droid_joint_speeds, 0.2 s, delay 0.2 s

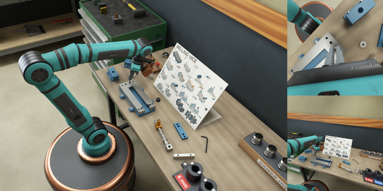R joints -3 -23 126 11 93 33, 352 57 912, -29 18 -94, 51 86 0, 9. Camera -142 -941 1842, 36 62 -70, 87 -50 1

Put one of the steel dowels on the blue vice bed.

[0.00, 0.00, 0.05, 0.00, -0.05, -0.02, 1.00]
